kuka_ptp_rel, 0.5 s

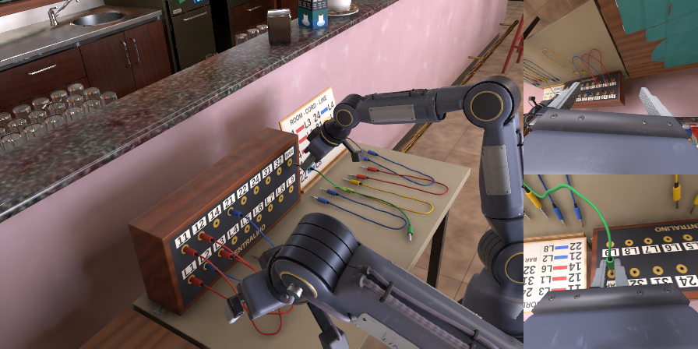R joints -29 20 -31 86 -12 41 3, 594 -249 174, 57 0 -82, 0 100 0, 12. L joints -21 -28 -17 91 -10 84 -32, 312 331 326, 53 -28 -80, 47 88 0, 110. Torso joints 323. Base. Camera 3 719 832, 53 -68 -51, -81 -57 -8

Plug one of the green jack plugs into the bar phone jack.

R: PTP_REL {A1 0.88, A2 0.88, A3 0.41, A4 -1.38, A5 0.75, A6 0.37, A7 -0.72}
R: GRIP(0.5)
